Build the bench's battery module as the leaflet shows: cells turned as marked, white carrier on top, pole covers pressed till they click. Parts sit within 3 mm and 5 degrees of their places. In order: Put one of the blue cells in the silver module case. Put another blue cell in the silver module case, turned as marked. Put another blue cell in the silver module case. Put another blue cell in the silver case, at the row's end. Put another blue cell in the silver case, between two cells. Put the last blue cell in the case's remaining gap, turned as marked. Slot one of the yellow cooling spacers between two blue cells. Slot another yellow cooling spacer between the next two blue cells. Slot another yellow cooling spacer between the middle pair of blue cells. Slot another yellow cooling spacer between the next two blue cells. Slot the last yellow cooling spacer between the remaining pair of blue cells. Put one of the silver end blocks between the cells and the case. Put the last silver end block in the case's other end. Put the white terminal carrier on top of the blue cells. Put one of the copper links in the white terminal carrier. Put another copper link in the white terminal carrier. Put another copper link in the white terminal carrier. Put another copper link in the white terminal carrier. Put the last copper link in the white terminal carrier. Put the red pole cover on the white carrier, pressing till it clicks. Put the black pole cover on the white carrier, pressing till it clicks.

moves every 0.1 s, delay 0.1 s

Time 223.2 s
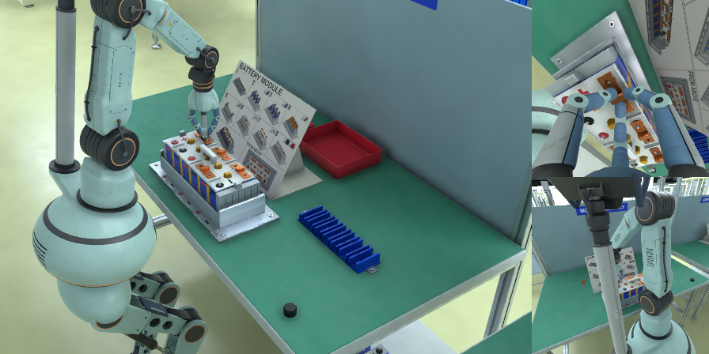C534 R452753685498600500589502455012t500486646i512506646m488507646e409634635

R500500500500500500500
hold
R500500500
Rt500502499i499500499m501498499
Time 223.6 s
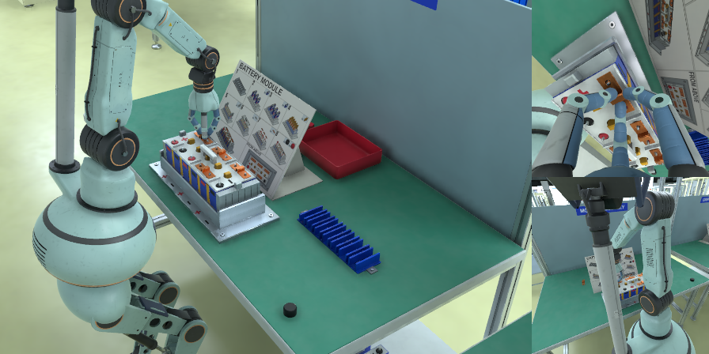C534 R452753685497600501589503455012t500486646i512506646m488507646e410634635

Rt500501500i499500500m501500500
Rt500498500i502501500m498501500
Rt500495500i504502500m496502500
Rt500492500i508504500m493503500
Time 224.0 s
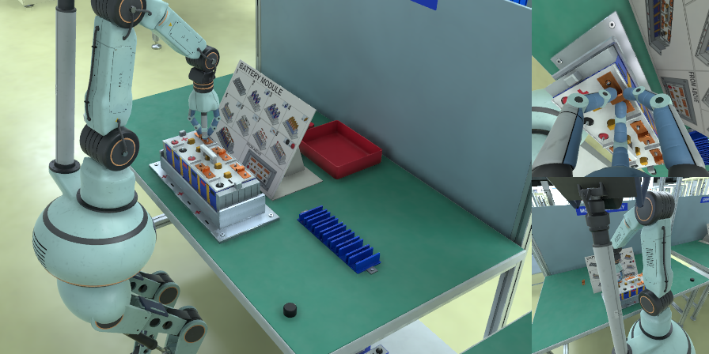C534 R452753685497600501589503455013t500485647i512507646m487508646e409634635

Rm494503500
hold
Ri502502500m499501500
hold
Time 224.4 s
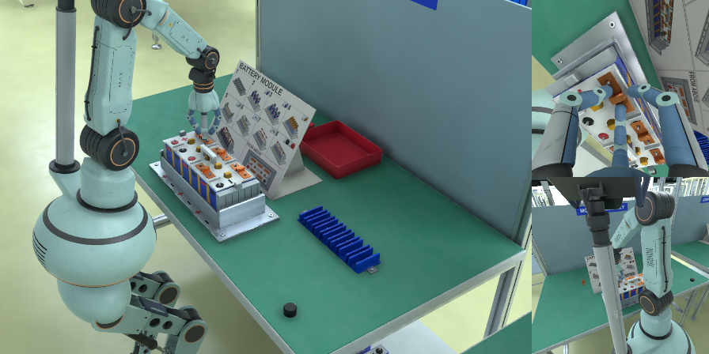C534 R452753685497600501589503455027t500478647i519510646m481511646e409634635

hold
R500499500
hold
R500494500t500502499i498499499m502499499
R501487500500501500500t500505498i495497498m505497498
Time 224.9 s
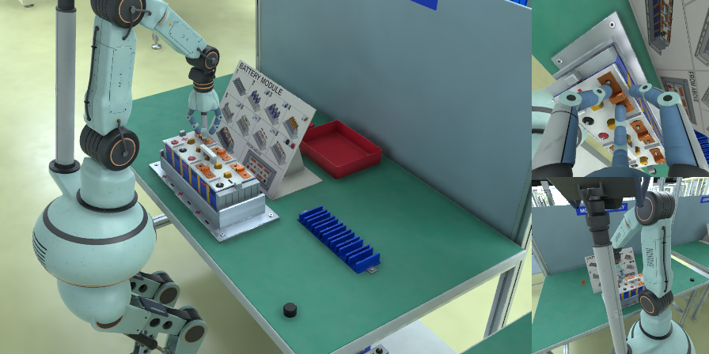C534 R452752685497600500589503455029t500477647i520511646m481511646e409634635

R507481500500502500500t500501500i499499500m501499500
R517479500500504500500t500503499i496498499m503498499
R528482500499507500500m502498499
R538486500499509500500t500500501i499500500m500500501
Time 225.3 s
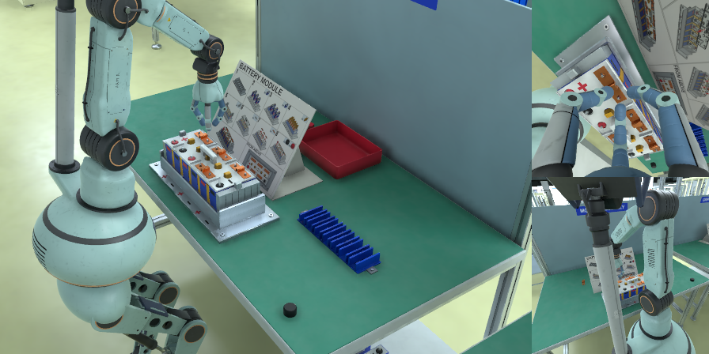C534 R457744685498600501587503451022t500481645i516509645m484509645e407634633

R542493500500510499500t500502500i497499499m503499499
R541499500500510499500t500498501i502501501m497502501
R531504500499508499500m498501501
R522508501499505499500
